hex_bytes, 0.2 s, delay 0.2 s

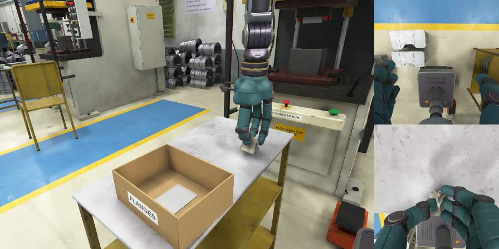R 210 382 750, -1 100 0, 60 0 80, 4, tips 0 -11 229, 37 23 235, 0 21 232, -37 23 234. L 365 138 -95, 0 100 0, -77 0 64, 202, tips 0 120 232, 37 -117 234, 0 -117 234, -37 -117 234. Camera 1169, -2 39 92, 100 4 0

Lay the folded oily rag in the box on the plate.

8656B06DB7FC7F8659FFF800800800800800800800800800800800800800801800800800800000800800800800800800800800800800800800
